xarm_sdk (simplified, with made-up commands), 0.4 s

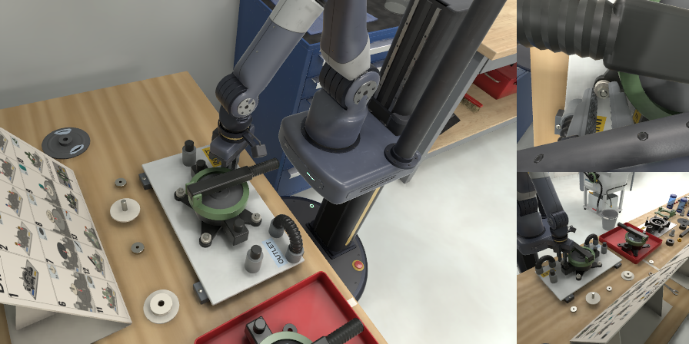R 370 6 34, 0 0 -100, 88 47 0, 17. Base. Camera 709 546 740, -42 -53 -74, -86 50 13
arm.set_servo_cartesian([369.7, 6.2, 33.8, -179.9, -0.3, 117.9])
arm.set_gripper_position(134)
base.move(0.0, 0.0, 0.0)

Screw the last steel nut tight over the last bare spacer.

arm.set_servo_cartesian([369.6, 6.5, 33.9, -180.3, 0.1, 171.5])
